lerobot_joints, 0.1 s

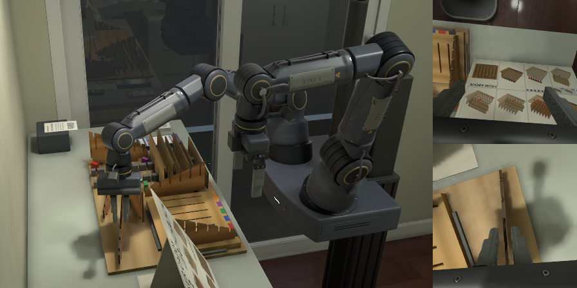R joints -26 77 -13 37 4 68 123, 641 77 103, 4 20 -98, 98 -21 0, 17. L joints 3 3 0 91 -20 85 -2, 388 332 346, 0 0 -100, 0 100 0, 110. Torso joints 589. Base. Camera 780 1313 987, -27 -84 -47, -96 29 4
{"right_j1.pos": -26.2, "right_j2.pos": 76.5, "right_j3.pos": -12.9, "right_j4.pos": 36.7, "right_j5.pos": 3.9, "right_j6.pos": 68.2, "right_j7.pos": 123.1, "right_grip.pos": 15, "left_j1.pos": 3.5, "left_j2.pos": 2.6, "left_j3.pos": -0.4, "left_j4.pos": 91.3, "left_j5.pos": -20.0, "left_j6.pos": 85.1, "left_j7.pos": -2.4, "left_grip.pos": 100, "t1.pos": 588.9, "forward.pos": 0.0, "left.pos": 0.0, "turn_left.pos": 0.0}

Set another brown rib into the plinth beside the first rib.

{"right_j1.pos": -25.7, "right_j2.pos": 78.2, "right_j3.pos": -12.9, "right_j4.pos": 37.4, "right_j5.pos": 4.0, "right_j6.pos": 65.7, "right_j7.pos": 122.7, "right_grip.pos": 15, "left_j1.pos": 3.5, "left_j2.pos": 2.5, "left_j3.pos": -0.5, "left_j4.pos": 91.3, "left_j5.pos": -20.0, "left_j6.pos": 85.1, "left_j7.pos": -2.4, "left_grip.pos": 100, "t1.pos": 589.0, "forward.pos": 0.0, "left.pos": -0.1, "turn_left.pos": 0.0}
